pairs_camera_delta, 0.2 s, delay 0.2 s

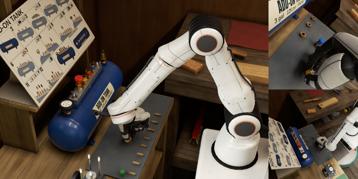R -22 191 1691, -1 78 63, 33 -59 73, 13, tips 21 47 177, 34 82 178, 9 81 179, -14 57 94, -30 55 85. Base. Camera 1263, 1 -78 -63

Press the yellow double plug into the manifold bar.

position x=+0 y=-5 z=-4 grip=-13 thumb thumb_x=+1 thumb_y=+12 thumb_z=-3 index index_x=-1 index_y=-5 index_z=-1 middle middle_x=-1 middle_y=-2 middle_z=-2 ring ring_x=+0 ring_y=+0 ring_z=-6 little little_x=+1 little_y=+1 little_z=-5 | base forward=+0 left=+0 turn_left=+0.0
